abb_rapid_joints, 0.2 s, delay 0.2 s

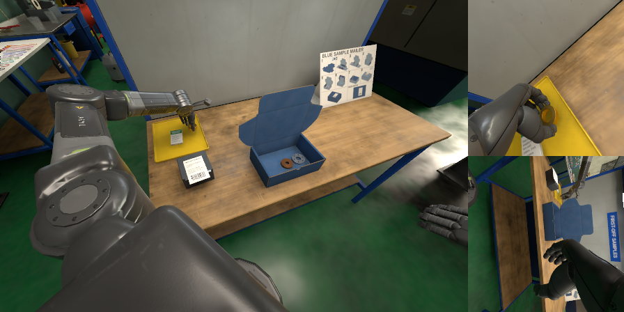R joints 31 59 -20 109 91 -67 -80, 468 -266 1009, 57 5 -82, -9 100 0, 57, tips 15 11 125, 21 83 126, 4 83 125, -12 83 122, -28 86 109. L joints 89 80 -112 81 54 -51 76, 440 638 899, 0 0 -100, -58 -81 0, 39, tips 15 -18 124, 21 -72 126, 3 -72 126, -12 -65 121, -27 -67 109. Torso joints 343. Base. Head 39 49. Camera 57 51 1432, 50 41 -76, 63 -78 -1
T_ROB_R: MoveAbsJ [30.5,58.8,-20.3,108.7,91.4,-66.9,-79.6], vmax, fine, tool0;
T_ROB_R: g_MoveTo 57.1;
T_ROB_R: Set_thumb [15.2,10.7,124.8];
T_ROB_R: Set_index [21.2,83.0,125.6];
T_ROB_R: Set_middle [3.9,82.6,125.3];
T_ROB_R: Set_ring [-12.5,83.2,121.8];
T_ROB_R: Set_little [-27.8,85.7,109.3];
T_ROB_L: MoveAbsJ [88.6,80.1,-111.6,81.1,53.8,-50.5,76.4], vmax, fine, tool0;
T_ROB_L: g_MoveTo 39.1;
T_ROB_L: Set_thumb [14.7,-17.8,124.3];
T_ROB_L: Set_index [21.4,-71.7,125.7];
T_ROB_L: Set_middle [3.4,-72.1,125.8];
T_ROB_L: Set_ring [-12.4,-65.2,121.3];
T_ROB_L: Set_little [-27.0,-67.3,109.3];
Set_torso [343.3];
Set_base [0.0,0.0,0.0];
Set_head [39.0,48.7];

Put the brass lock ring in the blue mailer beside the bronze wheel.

T_ROB_R: g_MoveTo 56.9;
T_ROB_R: Set_thumb [15.3,10.8,124.8];
T_ROB_R: Set_index [21.2,83.2,125.6];
T_ROB_R: Set_middle [3.9,82.8,125.4];
T_ROB_R: Set_ring [-12.5,83.4,121.8];
T_ROB_R: Set_little [-27.9,85.6,109.3];
T_ROB_L: MoveAbsJ [94.7,85.4,-105.3,97.2,52.0,-67.2,78.1], vmax, fine, tool0;
T_ROB_L: g_MoveTo 23.8;
T_ROB_L: Set_thumb [15.7,-34.3,121.3];
T_ROB_L: Set_index [21.0,-61.3,123.2];
T_ROB_L: Set_middle [3.7,-65.2,123.8];
T_ROB_L: Set_ring [-12.5,-65.3,121.3];
T_ROB_L: Set_little [-27.1,-67.1,109.3];
Set_head [38.9,48.7];
